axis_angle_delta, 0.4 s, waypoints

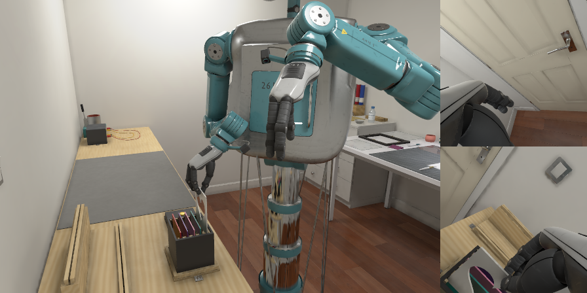R 277 -197 242, 3 -6 -100, 74 -67 6, 0, tips 15 41 124, 21 55 125, 4 54 125. L 526 108 489, 0 0 -100, -100 0 0, 96, tips 15 12 123, 21 -106 124, 4 -106 125. Base. Camera 1050 232 635, -87 -41 -28, -42 91 -1

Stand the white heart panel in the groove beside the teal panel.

right position: -0.1 0.1 -6.2; rotation: -0.24 0.36 -0.90 0.5; thumb: 0.0 1.4 -0.5; index: 0.0 -0.9 -0.4; middle: 0.0 -0.6 -0.3
left position: 0.0 0.0 -0.1
base: 0.0 0.0 0.0
